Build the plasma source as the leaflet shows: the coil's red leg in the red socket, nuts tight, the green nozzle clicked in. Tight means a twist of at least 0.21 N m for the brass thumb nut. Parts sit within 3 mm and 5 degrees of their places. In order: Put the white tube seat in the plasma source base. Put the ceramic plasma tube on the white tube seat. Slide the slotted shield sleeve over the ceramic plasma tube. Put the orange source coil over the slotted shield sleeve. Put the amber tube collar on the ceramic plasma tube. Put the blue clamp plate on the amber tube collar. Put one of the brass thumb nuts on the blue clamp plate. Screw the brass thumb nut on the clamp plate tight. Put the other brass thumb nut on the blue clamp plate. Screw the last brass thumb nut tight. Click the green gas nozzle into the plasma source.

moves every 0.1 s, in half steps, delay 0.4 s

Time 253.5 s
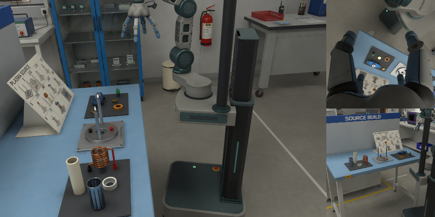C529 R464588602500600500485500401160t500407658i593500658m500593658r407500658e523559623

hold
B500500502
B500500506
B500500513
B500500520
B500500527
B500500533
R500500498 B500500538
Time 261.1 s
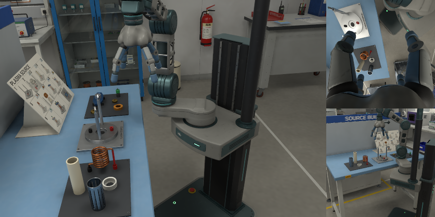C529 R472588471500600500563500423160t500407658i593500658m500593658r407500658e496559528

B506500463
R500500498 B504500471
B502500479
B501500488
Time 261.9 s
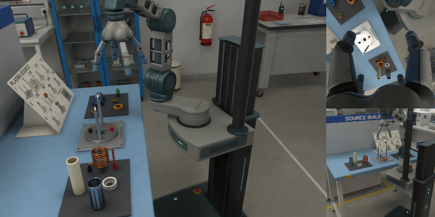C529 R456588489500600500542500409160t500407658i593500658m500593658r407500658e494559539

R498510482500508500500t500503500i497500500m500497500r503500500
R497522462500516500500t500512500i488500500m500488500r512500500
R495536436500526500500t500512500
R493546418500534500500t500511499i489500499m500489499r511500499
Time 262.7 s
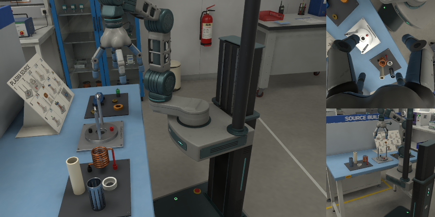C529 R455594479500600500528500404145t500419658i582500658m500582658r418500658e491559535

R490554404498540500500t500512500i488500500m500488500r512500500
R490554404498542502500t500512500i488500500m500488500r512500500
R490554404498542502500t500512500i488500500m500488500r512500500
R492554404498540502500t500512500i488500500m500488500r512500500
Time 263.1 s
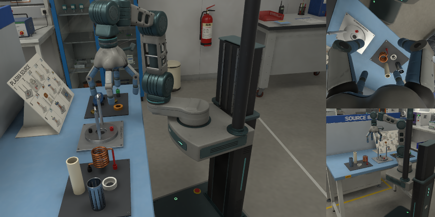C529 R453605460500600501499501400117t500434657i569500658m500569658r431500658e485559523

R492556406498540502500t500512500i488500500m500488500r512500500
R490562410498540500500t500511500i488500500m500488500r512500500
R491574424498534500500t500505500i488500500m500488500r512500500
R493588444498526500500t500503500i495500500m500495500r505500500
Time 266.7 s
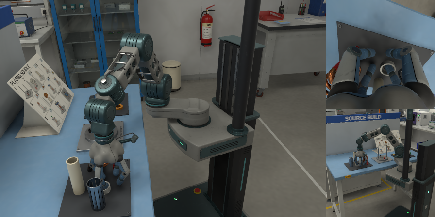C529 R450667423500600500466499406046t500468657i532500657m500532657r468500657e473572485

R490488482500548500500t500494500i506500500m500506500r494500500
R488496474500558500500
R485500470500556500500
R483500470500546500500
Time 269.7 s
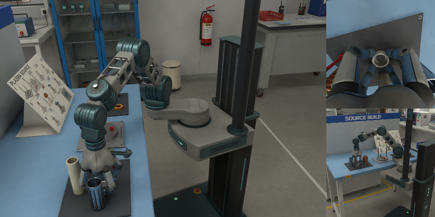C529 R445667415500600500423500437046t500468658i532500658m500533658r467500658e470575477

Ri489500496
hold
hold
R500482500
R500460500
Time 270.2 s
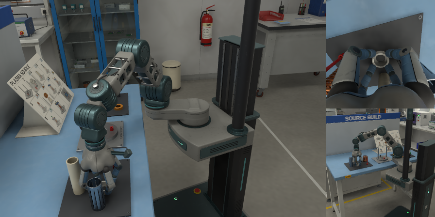C529 R445667415500600500423500436043t500469657i530500657m500531657r468500657e470575477

R500432502
R500412504
R496402516500498500500
R491406534500496500500
R485418556502490500500
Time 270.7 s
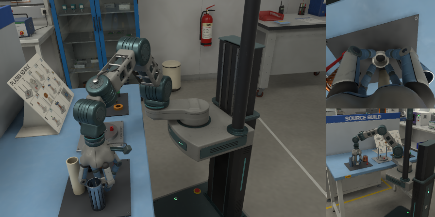C529 R445662415500600500423500436043t500469657i530500657m500531657r468500657e471573478

R481432574502484500500
R480444586502482500500
R478448590502484500500
R478452592502484498500
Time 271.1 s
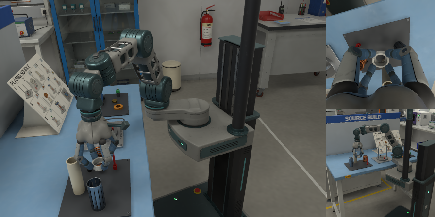C529 R444642420500600499424499435043t500469657i530500657m500531657r468500657e473568484

R478452590500482498500
R478452592500482500500
R478454592502484500500
R478460594502484500500
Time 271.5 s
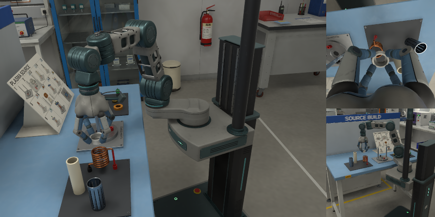C529 R439630438499600499433499426043t500469657i530500657m500531657r468500657e475563499

R474466596502484500500
R474474600502482500500
R476480600502480500500
R476490600502480500500
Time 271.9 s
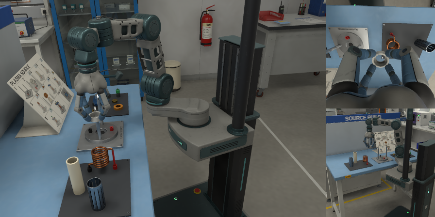C529 R435620457500600499443499418043t500469657i530500657m500531657r468500657e479560513

R476500600500482500500
R476522592500482500500
R479546578502484500500
R489568548
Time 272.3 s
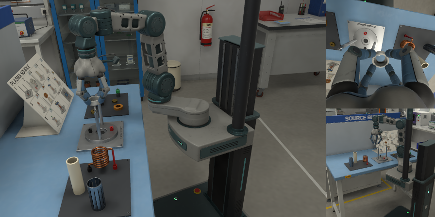C529 R430615478500600500455499411043t500469657i530500657m500531657r468500657e483559525

R496578522502498500500
R498568506
R500546500
R500522500
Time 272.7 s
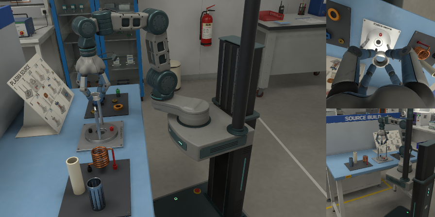C529 R426622496500600500466500406043t500469657i530500657m500531657r468500657e486559534

hold
R500500500
hold
hold
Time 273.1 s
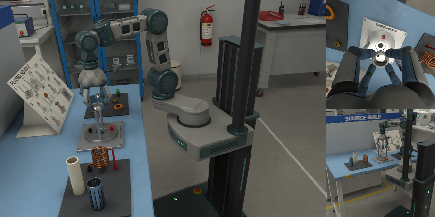C529 R425635498500600500466500406043t500469657i530500657m500531657r468500657e486559535

R500518500
R500538500
R500556500
R500564498
R500568498
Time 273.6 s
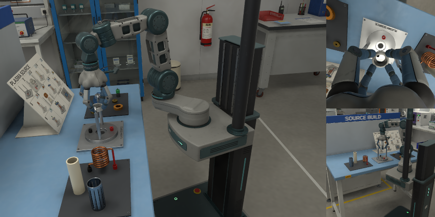C529 R425635498500600500466500406043t500469657i530500657m500531657r468500657e486559535

R500566500
R502562500
R502554500
R500538500
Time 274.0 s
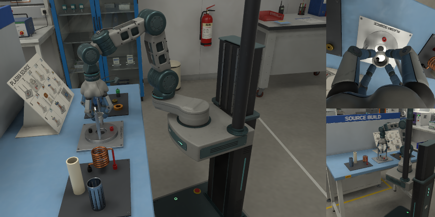C529 R425647497500600500466500406043t500469657i530500657m500531657r468500657e484560534

R500526500
R500518500
R500516500
R500510500
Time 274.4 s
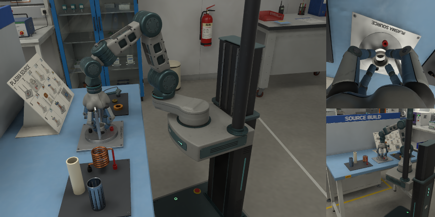C529 R425660497500600500466500406043t500469657i530500657m500531657r468500657e480561531

hold
hold
Rt500504499i494500498m500493498r505500498
Rt500499500i501500500m500499500r501500500
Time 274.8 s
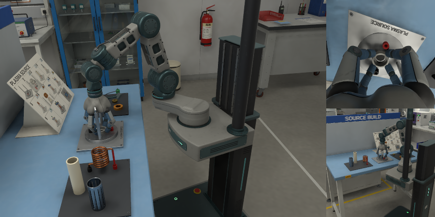C529 R425664497500600500466500406043t500469657i530500657m500531657r468500657e478561530

Rt500498500i502500500m500502500r498500500
Rt500496500i504500500m500504500r496500500
Rt500496500i504500500m500505500r496500500
hold
Rt500497500i503500500
Rm500503500r501500500
R500492500i502500500r501500500
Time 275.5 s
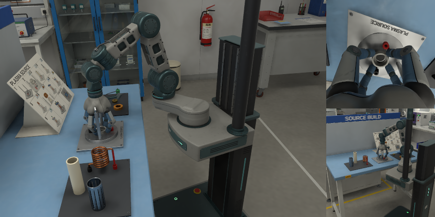C529 R425664497500600500466500406047t500467657i533500657m500533657r465500657e478561530

R500472500
R500446500r499500500
R500422500
R500404500
R500396500
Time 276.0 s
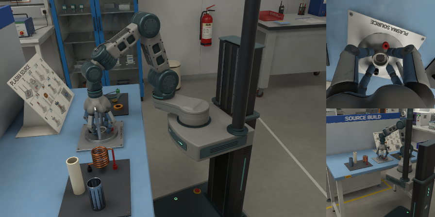C529 R425663497500600500466500406054t500463657i536500657m500537657r464500657e478561530

R500394500t500499501i501500501
R500394500m500500501
R500398488t500501500i498500500m500498500r502500500
R499406468t500507498i489500497m500490498r510500498
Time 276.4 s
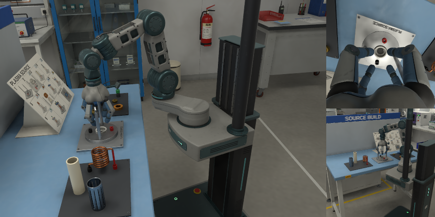C529 R425648497500600500466500406055t500463657i537500657m500538657r464500657e484560533

R499432440t500503499i496500499m500497499r502500500
R498470414t500507498i491500497m500491497r508500497e463504457
R498502398500502500500t500499501i503500501m500502501r497500501
R498516394500502500500t500498501
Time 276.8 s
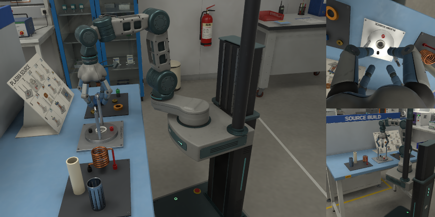C529 R425626497499600500466499406056t500463658i537500658m500537657r464500657e487559534

R500520392i505500502
R500520392
R500520394498502500500
R498518396
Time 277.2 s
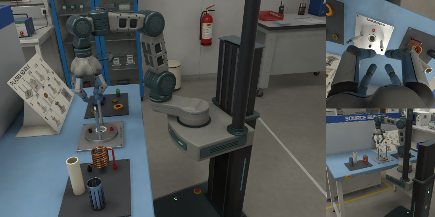C529 R425618481500600500465500406042t500469656i529500655m500530655r470500655e481560526

R498520396
R500520394
R500520394500502502500
R500520396
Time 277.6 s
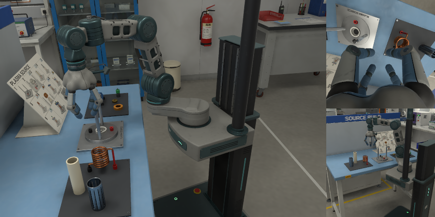C529 R425622458500600500464500407049t500466657i534500657m500534657r466500657e474562511

R500522400
R500524406e483538422
R501528424498502500500e483534438
R499530452
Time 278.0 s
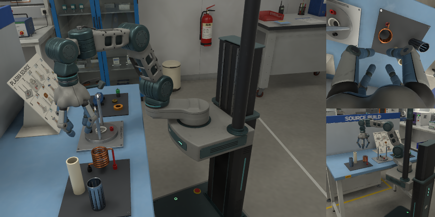C529 R424626436500600500463500407049t500466657i534500657m500534657r466500657e468566493

R500522476
hold
hold
hold
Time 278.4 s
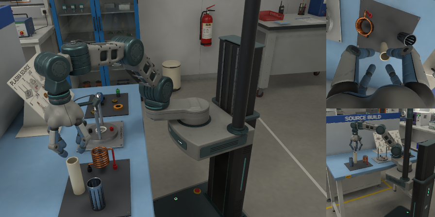C529 R424631417500600501462501407049t500466657i534500657m500534657r466500657e464573476

hold
R500512502
R500524504
R500530502
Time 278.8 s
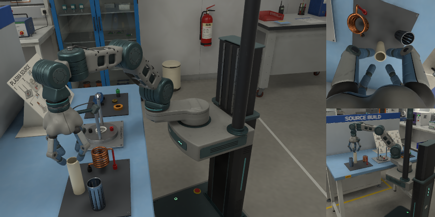C529 R424634414500600500462500407049t500466657i534500657m500534657r466500657e463575474

R500528500
R500524500
R498520500
R500512500
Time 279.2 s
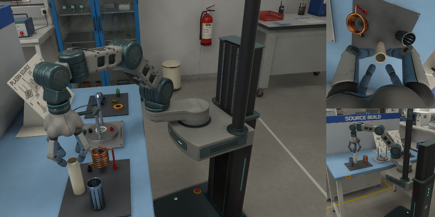C529 R424636414500600500462500407049t500466657i534500657m500534657r466500657e463575475

hold
hold
Rt500504500i495500500m500496500r504500500
hold
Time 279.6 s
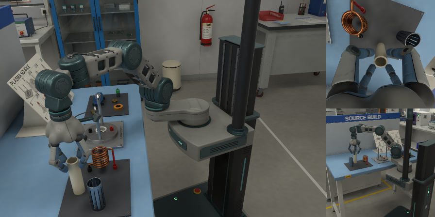C529 R424641414500600500462500407049t500466657i534500657m500534657r466500657e463575475

Rt500504500r504500500
Rt500504500i495500500m500496500r504500500
Rt500504500i495500500m500496500r504500500
Rt500504500m500496500r504500500
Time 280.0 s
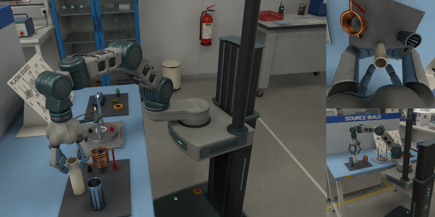C529 R424642414500600500462500407048t500466657i533500657m500533657r467500657e463576475

Rt500504500i501500500m500496500r504500500
Rt500502499i496500498m500497499r503500499
Rt500506497i488500495m500490496r510500496
Rt500508496i485500494m500487494r513500494
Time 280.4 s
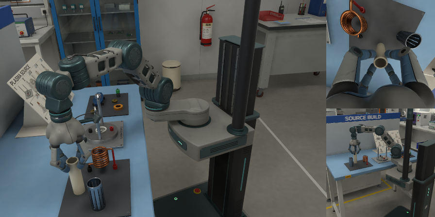C529 R424642414500600500462500407037t500472657i527500657m500528657r472500657e463576475

Rt500507497i487500495m500488495
R500500502r512500495
hold
hold
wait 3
